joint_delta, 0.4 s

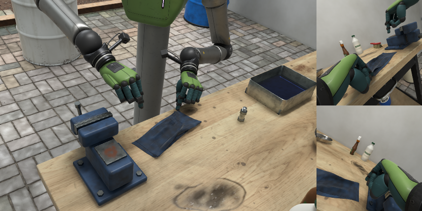R joints 86 13 -101 73 111 -11 -13, 635 165 1030, 13 50 -86, 49 72 49, 0, tips 21 44 80, 17 47 124, 6 44 75, -10 41 66, -22 38 60. L joints -19 17 -9 132 -31 -48 63, 461 247 918, 63 -5 -77, -71 -44 -55, 0, tips 21 -43 80, 18 -44 123, 6 -43 74, -10 -40 66, -23 -39 59. Camera 1224 361 1518, -77 -19 -62, -30 95 9

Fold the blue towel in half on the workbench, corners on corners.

R499500501500500500499500t500500500i500500500m500500500r500500500l500500500 L581511495574539326426500t500500500i500499500m500500500r500500500l500500500
